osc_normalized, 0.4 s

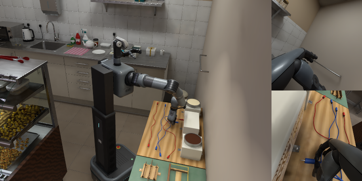R 360 -436 33, 42 4 -91, -89 -15 -42, 0, tips 17 36 107, 24 53 109, 6 44 67, -13 41 60. L 549 270 443, 30 -93 -23, -89 -19 -42, 96, tips 17 13 122, 29 -106 123, 6 -107 125, -18 -107 121. Base. Camera -1001 -1312 1254, 61 62 -49, 73 -68 3

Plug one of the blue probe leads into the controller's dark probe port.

[0.033, -0.058, -0.004, 0.000, 0.000, 0.000, 1.00, 0.000, 0.000, 0.000, 0.000, 0.000, 0.000, 0.000, 0.000, 0.000, 0.000, 0.000, 0.000, 0.000, 0.000, 0.000, 0.000, 0.000, 0.000, -1.00, 0.000, 0.000, 0.000, 0.000, 0.000, 0.000, 0.000, 0.000, 0.000, 0.000, 0.000, 0.000, 0.000, 0.000, 0.000]
